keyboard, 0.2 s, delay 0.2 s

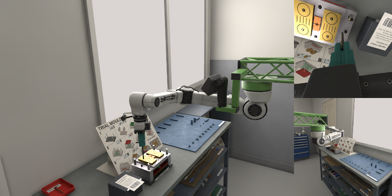R -55 513 1032, 1 100 0, -14 0 -99, 4. Base. Camera 717, -2 26 96, 100 6 0

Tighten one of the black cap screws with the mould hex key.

> a1 x4
